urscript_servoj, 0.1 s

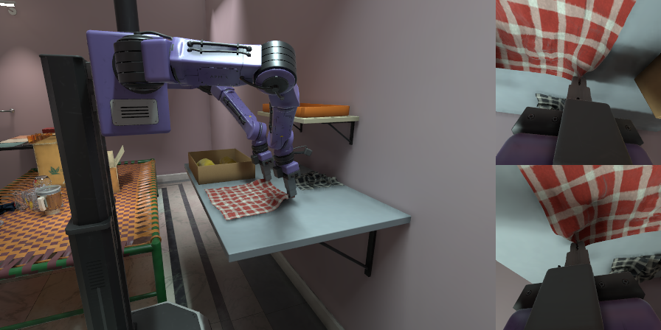R joints 91 26 53 91 -92 -56 -90, 538 -120 843, 26 0 -97, -1 100 0, 3. L joints 93 17 50 87 -88 -55 -86, 537 81 842, 25 0 -97, 0 100 0, 2. Torso joints 840. Base. Camera 57 -903 1191, 36 90 -26, 93 -37 -1
servoj([1.5918, 0.4478, 0.9258, 1.5831, -1.6069, -0.9853, -1.5631]) # right
rq_move(248) # right
servoj([1.6169, 0.3037, 0.8813, 1.5200, -1.5412, -0.9654, -1.5069]) # left
rq_move(248) # left
set_torso([0.840])
set_base([0.000, 0.000, 0.0000])

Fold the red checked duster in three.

servoj([1.6414, 0.5186, 0.8883, 1.8113, -1.9525, -1.0321, -1.2183]) # right
rq_move(252) # right
servoj([1.6890, 0.3409, 0.8322, 1.7478, -1.8778, -1.0081, -1.1291]) # left
rq_move(254) # left
set_torso([0.841])
set_base([0.000, 0.000, -0.0001])
